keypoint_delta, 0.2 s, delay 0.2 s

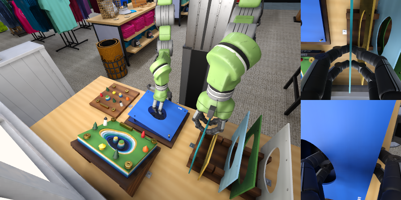R 13 580 505, 0 100 0, 55 0 84, 61, tips 18 -39 147, 18 38 147, -18 38 147, -18 -38 147. L 153 404 256, 0 100 0, 84 0 -54, 0, tips 18 6 145, 18 -7 146, -18 -7 145, -18 6 146. Base. Camera 622, -7 71 70, 100 10 0

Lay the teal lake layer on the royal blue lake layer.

R503463504491496486498504496t500497500i500503500m500503500r500497500 L480382470500501499500501499t500470479i500543466m500541468r500458466 B500500500
